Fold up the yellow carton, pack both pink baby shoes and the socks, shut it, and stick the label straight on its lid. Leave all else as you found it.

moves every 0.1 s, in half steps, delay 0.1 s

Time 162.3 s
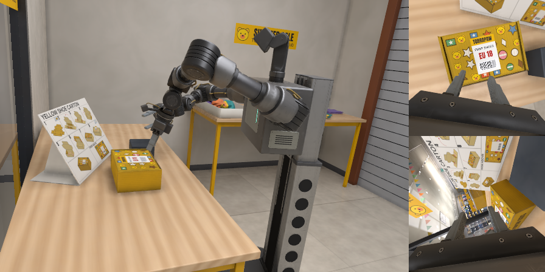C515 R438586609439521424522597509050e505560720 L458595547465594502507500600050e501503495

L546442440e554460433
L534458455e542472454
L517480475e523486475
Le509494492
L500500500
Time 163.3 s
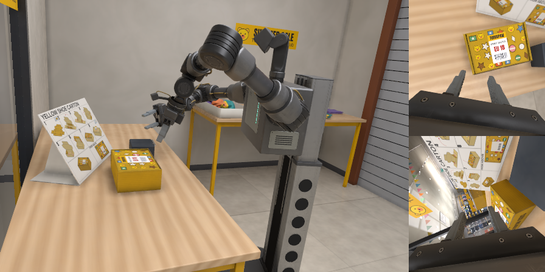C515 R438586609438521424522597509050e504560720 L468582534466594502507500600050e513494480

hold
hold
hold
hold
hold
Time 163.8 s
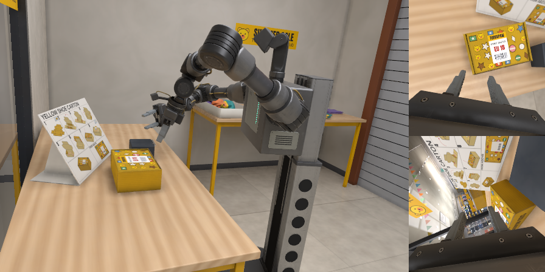C515 R438586609438521424522597509050e504560720 L468582534466594502507500600050e513494480

done
